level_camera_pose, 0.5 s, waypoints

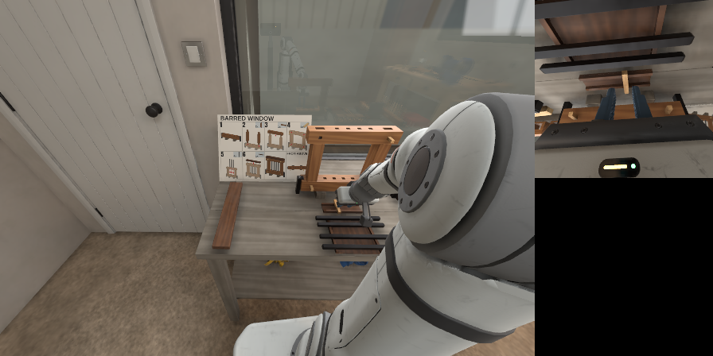R 275 482 462, 1 87 49, -100 1 2, 26. Base. Camera 1312, 0 62 79, 100 0 0
R569620366501587549400501502026 B500500500

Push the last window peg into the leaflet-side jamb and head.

R568632368501587549400500502026
